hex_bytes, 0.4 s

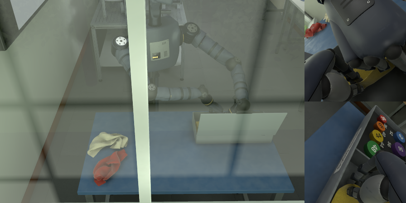R 360 1219 1438, -6 100 0, 100 6 0, 0, tips 14 37 125, 21 51 125, 8 51 126, -11 43 56, -22 42 51. L 361 1219 1343, -10 100 1, 100 10 0, 0, tips 15 -39 125, 21 -52 126, 7 -51 125, -10 -43 56, -22 -42 51. Base. Camera 1272, -1 60 80, 100 2 0

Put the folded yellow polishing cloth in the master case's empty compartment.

7FF880891838817801FFF8008008008008008008008008008008008008008008007F78938858357EF800FFF800800800800800800800800800800800800800800800800800800
